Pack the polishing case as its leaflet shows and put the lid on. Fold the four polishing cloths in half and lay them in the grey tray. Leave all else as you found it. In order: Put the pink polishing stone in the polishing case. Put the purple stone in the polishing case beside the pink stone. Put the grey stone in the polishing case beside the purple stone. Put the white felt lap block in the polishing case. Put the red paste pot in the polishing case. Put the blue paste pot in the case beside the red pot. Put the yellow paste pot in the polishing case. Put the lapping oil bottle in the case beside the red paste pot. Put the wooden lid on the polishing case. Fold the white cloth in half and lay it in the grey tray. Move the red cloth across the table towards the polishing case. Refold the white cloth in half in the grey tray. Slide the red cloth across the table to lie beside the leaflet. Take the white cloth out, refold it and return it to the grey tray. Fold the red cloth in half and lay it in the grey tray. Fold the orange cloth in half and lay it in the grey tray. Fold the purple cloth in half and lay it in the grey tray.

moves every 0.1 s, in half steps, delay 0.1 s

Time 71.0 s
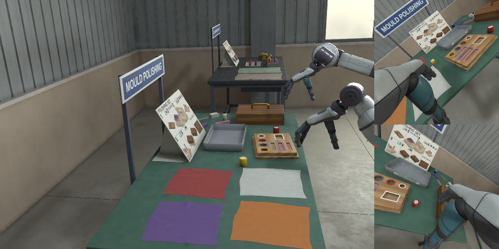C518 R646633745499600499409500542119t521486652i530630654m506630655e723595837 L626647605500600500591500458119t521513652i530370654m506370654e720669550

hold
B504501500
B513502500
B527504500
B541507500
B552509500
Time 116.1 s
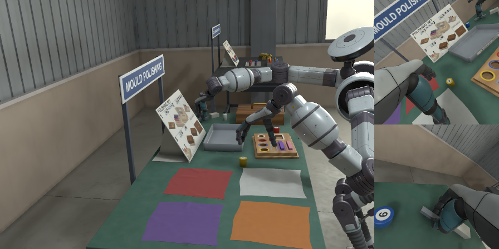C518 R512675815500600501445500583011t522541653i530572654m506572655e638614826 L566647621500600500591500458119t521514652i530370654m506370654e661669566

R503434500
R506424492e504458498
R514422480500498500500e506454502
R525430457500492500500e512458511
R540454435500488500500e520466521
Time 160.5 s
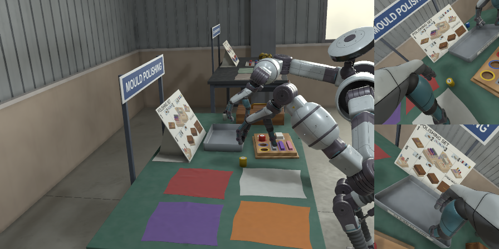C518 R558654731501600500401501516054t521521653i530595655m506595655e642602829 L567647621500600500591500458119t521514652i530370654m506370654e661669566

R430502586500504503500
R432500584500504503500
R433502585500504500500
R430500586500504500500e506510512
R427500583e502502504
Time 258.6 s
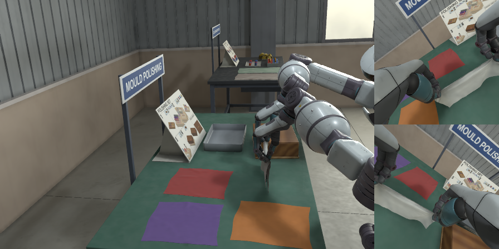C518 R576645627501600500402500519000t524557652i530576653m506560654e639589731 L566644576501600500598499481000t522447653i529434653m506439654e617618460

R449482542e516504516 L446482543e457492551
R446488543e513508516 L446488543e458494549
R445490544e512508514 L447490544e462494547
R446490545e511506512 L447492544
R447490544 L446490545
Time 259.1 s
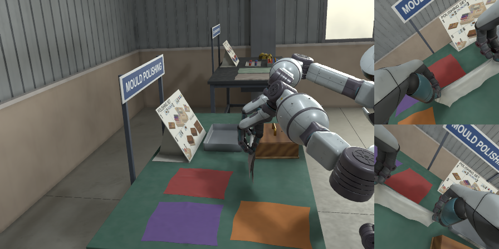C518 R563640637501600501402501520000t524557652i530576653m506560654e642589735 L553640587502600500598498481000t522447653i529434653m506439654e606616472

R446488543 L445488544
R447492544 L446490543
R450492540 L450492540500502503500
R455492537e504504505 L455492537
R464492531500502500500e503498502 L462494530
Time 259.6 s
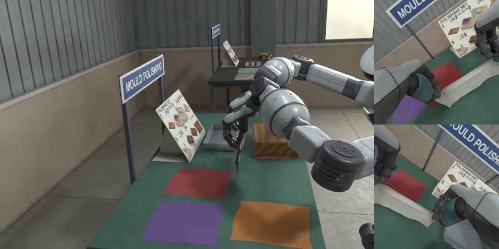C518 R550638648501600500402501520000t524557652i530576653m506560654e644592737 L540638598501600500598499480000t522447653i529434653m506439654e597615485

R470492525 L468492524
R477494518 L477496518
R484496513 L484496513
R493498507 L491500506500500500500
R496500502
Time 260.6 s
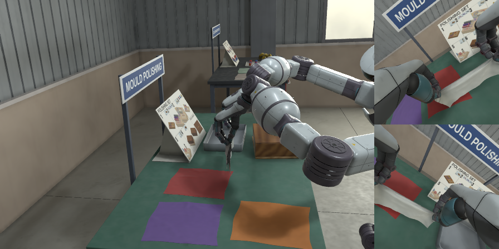C518 R543637653500600500402500521000t524557652i530576653m506560654e644592737 L533637603501600500598499480000t522447653i529434653m506439654e593615492

hold
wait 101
Le502492497
R501498506 L503498507
R502498514 L502496514
R506498523 L504496525
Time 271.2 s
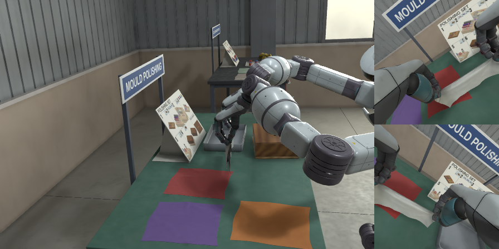C518 R543636654500600500402500521000t524557652i530576653m506560654e644592737 L533636604501600500598499480000t522447653i529434653m506439654e593614492

R507498532 L506496533
R509496540 L507496542
R512494550e532498525 L510496548
R513494558 L513494558
R516492565 L514492564
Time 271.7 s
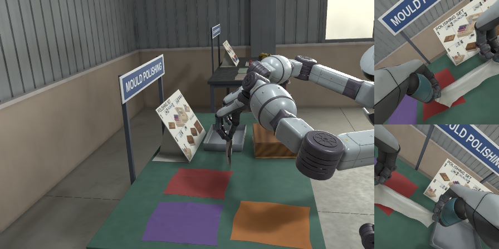C518 R545635663500600500402500521000t524557652i530577653m506560654e649593742 L535636613501600500598499480000t522447653i529434653m506439654e590613499

R517494570 L516492572e480484557
R516494575 L515494576
R517494577 L515494579
R518494579e550510533 L518494579
R519494577e550508530 L518494579502502501500
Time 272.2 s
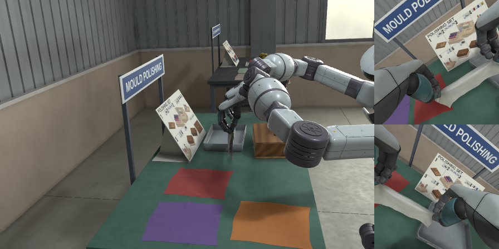C518 R549634681500600500402500521000t524557652i530577653m506560654e661596751 L539634631501600500598499480000t522447653i529434653m506439654e585610514

R519494577500502500500e553508529 L519494577
R521500575e549514527 L521500575
R519500577e552512527 L519500577
R519500577e549514524 L521500578
R522500577e552514524 L521500578
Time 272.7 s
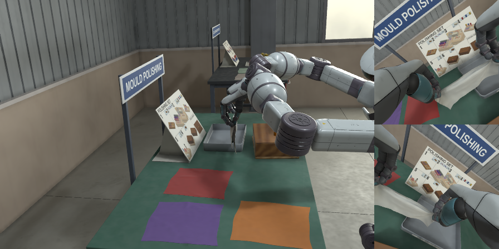C518 R554633701500600500402500522000t524557652i530577653m506560654e674599758 L543633651501600500598499479000t522447653i529434653m506439654e581608532

R523500575e547516520 L521498578
R522500577e549514520 L521500575
R519500577e546514518 L521500575
R519500577e543512515 L521500575
R521500575e541514514 L521500578
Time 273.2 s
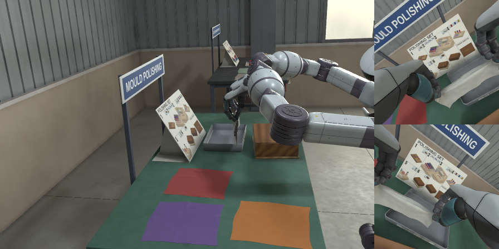C518 R559633720500600500402500522000t524557652i530577653m506560654e686602764 L549633670501600500598499479000t522447653i529434653m506439654e580606550

R522500577e544512514 L521500578
R522504574 L522504574
R519506567 L518508569
R515518555 L514518556e509500550
R510530541 L509530543500502500500
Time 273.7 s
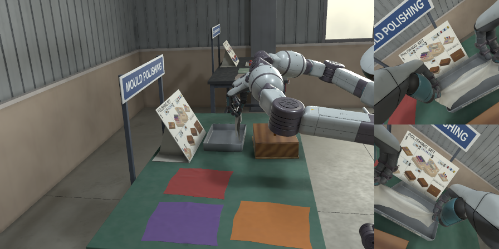C518 R565634738500600500402500522000t524557652i530577653m506560654e697606767 L554634689501600500598499479000t522447653i529434653m506439654e582604568

R506536526 L506534526
R501534513 L502536514
R499530504 L501530506502500501500
R500522503 L500524500
R502512501
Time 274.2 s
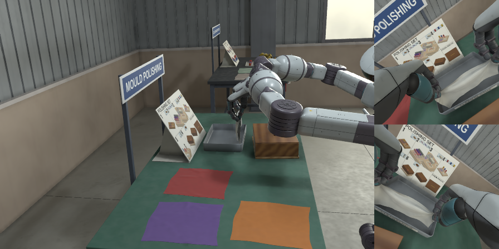C518 R566642743500600500402500522000t524557652i530577653m506560654e700610768 L555642694501600500598499478000t522446653i529434653m506439654e583607574

hold
hold
L500500500
hold
R498504499 L500504500
R498510499 L500510500
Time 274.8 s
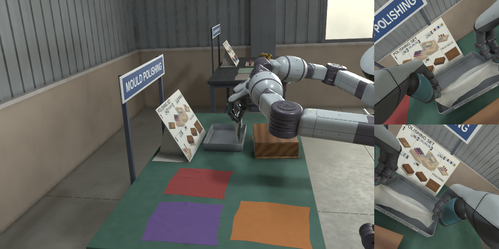C518 R566643743500600500402500522000t524557652i530577653m506560654e701610768 L554643693501600500598500478000t522446653i529434653m506439654e583609573

R496518499 L497518500
R490522503e494498498 L492522501
R485522504e490496498 L485524504
R482520505 L479522505
R479522505 L478522504
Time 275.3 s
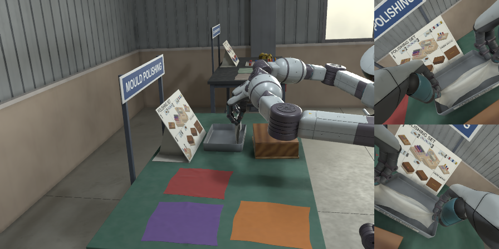C518 R564647744500600500402500522000t524557652i530577653m506560654e700610768 L553647694500600500598500478000t522446653i529434653m506439654e583611573

R477520506 L477520506
R475518504 L477520506
R475516504 L477518506e501502506
R477518506 L475516504
R477518506 L475514504
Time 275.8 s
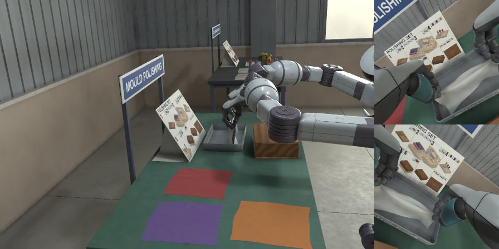C518 R558652745500600500402500522000t524557652i530577653m506560654e695611767 L547652695501600500598499478000t522446653i529434653m506439654e583614575

R475518504 L475518504
R474516506 L474518506
R477514506 L475516504
R479514505 L479514505
R483510503 L485512504
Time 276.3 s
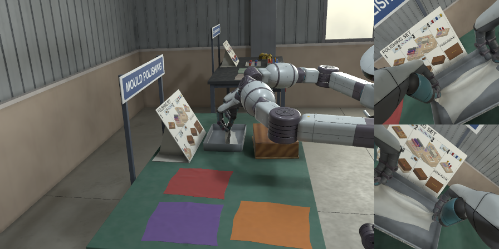C518 R552656746500600500402500522000t524557652i530577653m506560654e690612766 L541656696501600500598499478000t522446653i529434653m506439654e583616577

R488508504 L490508503
R493504503 L493504503
R497502500
hold
R500500500
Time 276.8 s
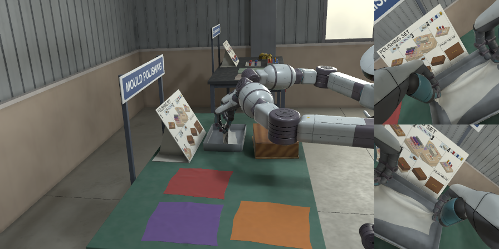C518 R549658747500600500402500522000t524557652i530577653m506560654e688612765 L538658697501600500598499478000t522446653i529434653m506439654e583617578

L498500499
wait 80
R497502500 L497502500
R492506501 L492506501
R486510502 L486510502
R481512503 L482512505
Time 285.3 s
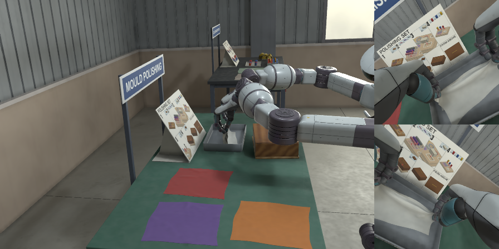C518 R549658747500600500402500522000t524557652i530577653m506560654e687613765 L537658697501600500598500478000t522446653i529434653m506439654e583617578

R478516504e480494493 L479514505
R477518506e480498493 L477518506
R477520506500500500500e480502493 L477522506
R478524507 L478526504e501508506
R478524504 L479524505
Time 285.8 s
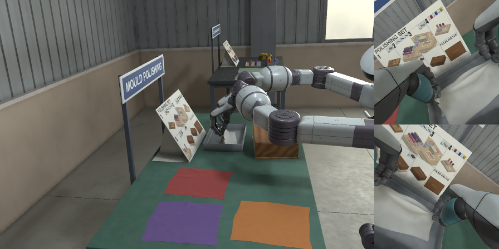C518 R544662748500600500402500522000t524557652i530577653m506560654e682613764 L532662698501600500598499478000t522446653i529434653m506439654e584620580

R482526505 L481524503
R485528504 L485528504
R486528502 L486528502
R486530502 L488530504
R489530502 L489530502
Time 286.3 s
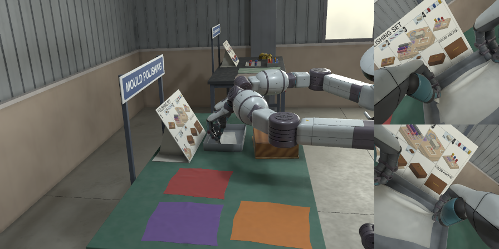C518 R539669749501600500402501522000t524557652i530577653m506560654e678615762 L528669699501600500598499478000t522446653i529434653m506439654e584622582

R492526501 L492528501
R494524501 L494524501
R496518502 L496518502
R496512502 L497512500
R499506502 L497506500
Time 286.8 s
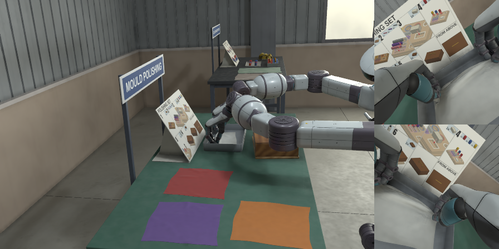C518 R537675750501600500402500522000t524557652i530577653m506560654e676617762 L526675700501600500598499478000t522446653i529434653m506439654e585626583

hold
hold
R500502500
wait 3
R500500500t500518492i499491497 Li500510496
Rt499509495i499494498m500499498 L500500500t501487495i500505498m501502498
Rt498492500i499499500m499510500 Lt500504499i500495501m500490500
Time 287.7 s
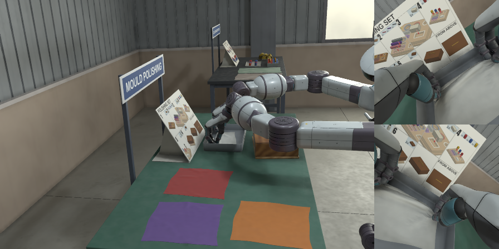C518 R537676750500600500402500522000t524557652i530577653m506560654e676618762 L525676700501600500598500478000t522446653i530434653m506439654e585626583

Rt497481501i500502501m500514500 Lt499516500i500488501m500485500
Rt497478502m500517501 Lt499518501i500489501m500484500
Rt499485501i500503501m500511501
Rt500495501 Lt500505500
Lt500501500m500497501
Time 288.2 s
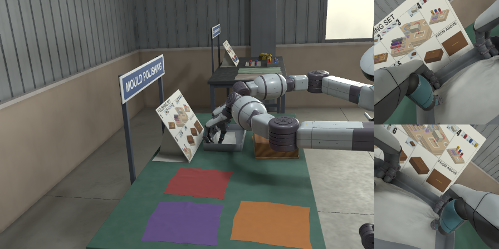C518 R537676750500600500402500522022t521536653i530579654m506579654e676618762 L526676700500600500598500478021t521463653i530421654m506422654e585626583

hold
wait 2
R500496500 L500496500m500498500
R500490500 L500492500
R500484500e498486499 L500484500
R500480500 L501480498
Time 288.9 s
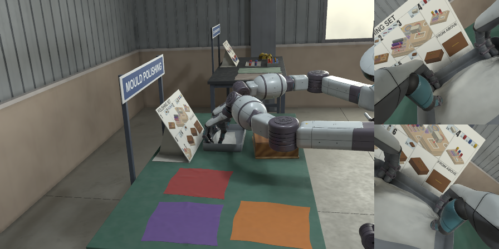C518 R537675750500600500402500522022t521537654i530579654m506579654e676617762 L525675700500600500598500478023t521464653i530421654m506420654e585626583

R500474500 L501474498m500501500
R503476500 L501474498
R500476500 L500474500
R500478500 L502478501e499482504
R500482500 L502484501
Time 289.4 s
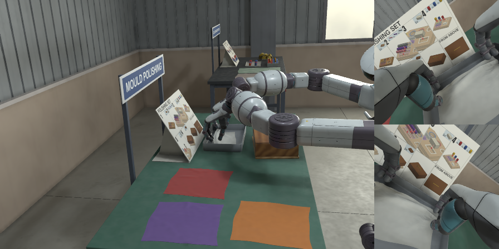C518 R537669750500600500402500522022t521537654i530579654m506579654e677615762 L526669700501600500598500478023t521464653i530421654m506420654e585623583

R501486498 L500488500
L500494500
R500498500
hold
L500500500
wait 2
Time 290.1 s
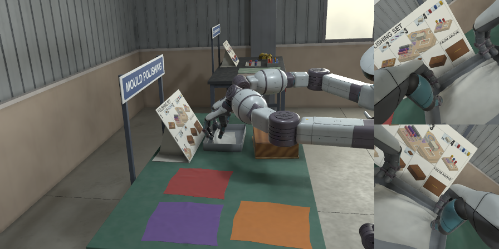C518 R537667750500600500402500522022t521537654i530579654m506579654e677614762 L526667700501600500598499478023t521464653i530421654m506420654e585621583

L501500498500502500500t500497500i500503500m500503500
R502498501 L503500500500504500500t500495500i500504500m500505500
L506500499499508502500i500504500m500505500
L507500500499510502500t500496500i500505500m500505500
R503498500 L510500500497514500500t500496500i500505500m500505500
R503496500 L510500500497516500500t500496500i500505500m500504500
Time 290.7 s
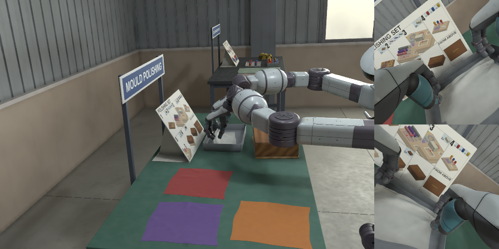C518 R537666750500600500402500522022t521537654i530579654m506579654e677614762 L527667700500600500596500474013t521459653i530426655m506426654e584621581

L513500499499518502500t500499500i500501500m500501500
R502496501 L513500499499518502500t500494498i500504499m500502499
R504496501 L511500498499518502500t500499500i500501500m500501500
L513500499498518503500t500497499i500502499
R504498501 L513500499498518503500t501491498i500506498m500503499e496496485
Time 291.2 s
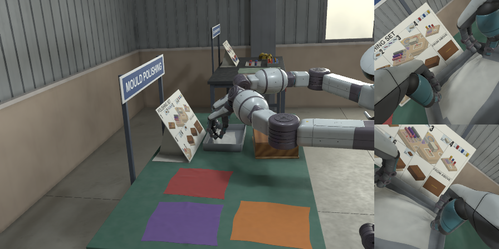C518 R538665750500600500402500522022t521537654i530579654m506579654e678614762 L530667699498600498591501460002t522453652i530431654m506430654e583622578

R502496501 L514500500497518500500t502484494i500511496m500506497e497494483
R502496501 L511500498497518500500t501487496i500508497m500505498
R503496500 L512500496497518500500t499506502i500496501m500497501
R503496500 L512500496499518502500m500495502
R503496500 L513500499499518502500
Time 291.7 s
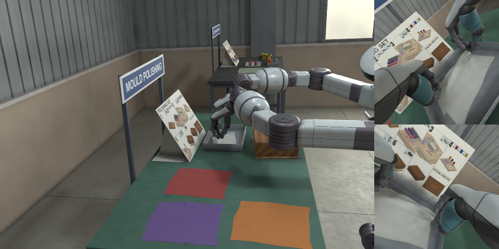C518 R539665750500600500402500522022t521537654i530579654m506579654e678614762 L533667699496600496584501446000t521448651i530433653m506435653e582622574

R503496500 L513500499499518502500
L513500499497518500500
R502496501 L513500499497518500500
R502496501 L513500499499518502500
R503496500 L511500498499518502500
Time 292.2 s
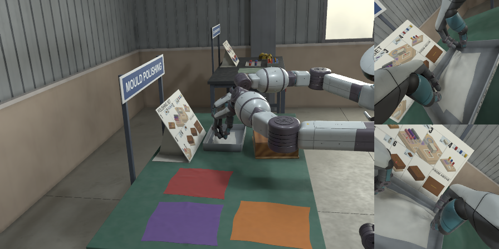C518 R539664750500600500402500522022t521537654i530579654m506579654e679614763 L536667699493600495574501433003t521454653i530430654m506431654e582622571

R503496500 L512500496499518502500
R503496500 L513500499497518500500
R502496501 L513500499497518500500e499496492
R502496501 L513500499499518502500
R502496501 L511500498499518502500
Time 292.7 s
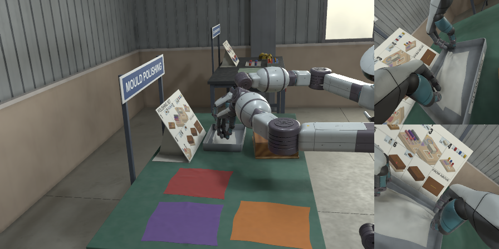C518 R540663750500600500402500522022t521537654i530579654m506579654e679613763 L539667698491599494563501422003t521454653i530430654m506431654e581623568

R503496500 L514500498499518502500
R503496500 L513500499497518500500
R504496501 L513500499497518500500
R503496502 L513500499497518500500
R502496501 L513500499498518503500
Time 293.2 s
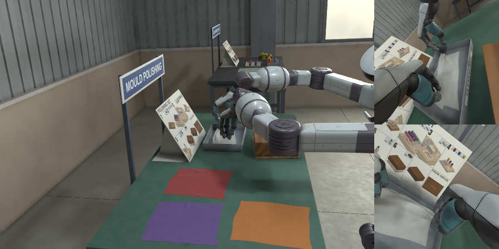C518 R541662750500600500402500522022t521537654i530579654m506579654e680613763 L542667698488599494550501413003t521454653i530430654m506431654e581624566

R502496501 L514500498498518503500
R503496500 L512502496499518502500
R504496501 L511502498499518502500
R503496500 L513504499499518502500e499498494
R502496501 L513504499499518502500
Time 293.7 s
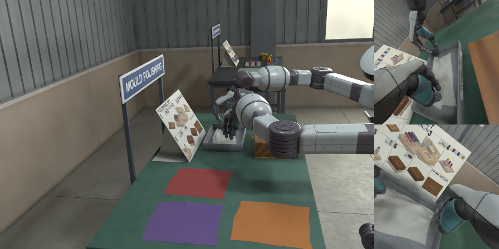C518 R541661750500600500402500522022t521537654i530579654m506579654e681613763 L545667697485599494535500406003t521454653i530430654m506431654e581625564

R503496500 L514508498498518503500
R504496501 L514514498498516503500
L516514499498516503500
R502496501 L514516498499516502500
L513520499500514503500
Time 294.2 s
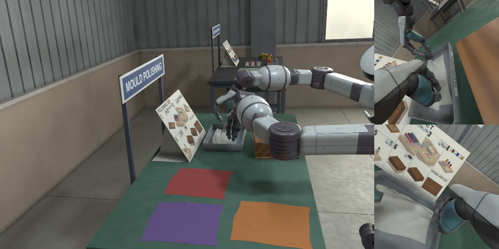C518 R542660750500600500402500522022t521537654i530579654m506579654e681613763 L548669697481598495521499402003t521454653i530430654m506431654e580626563

R503496500 L508526499500510503500
L503524500500506500500
L500520500
hold
hold
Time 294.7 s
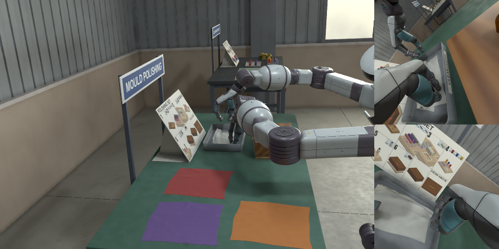C518 R542659750500600500402500522022t521537654i530579654m506579654e682613764 L550674697480598497513499401003t521454653i530430654m506431654e580630561

hold
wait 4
L500502500502500501500
hold
L500502497502500501500
L500500497503500500500
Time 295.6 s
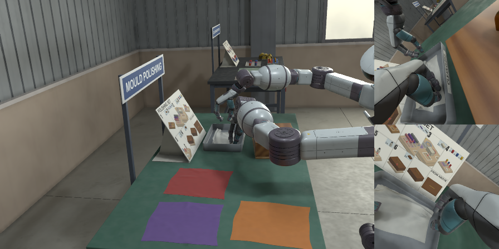C518 R542659750500600500402500522022t521537654i530579654m506579654e682613763 L550675697480598497513500401003t521454653i530430654m506431654e580630561

hold
L500500500503500500500
L500500500
L501502498502500501500
L501500498502500501500
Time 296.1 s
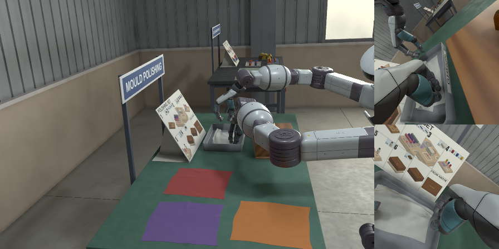C518 R542659750500600500402500522022t521537654i530579654m506579654e682613763 L550675697480598499513502401003t521454653i530430654m506431654e580631560

hold
L500500500503500500500
hold
L500502500503500500500
hold
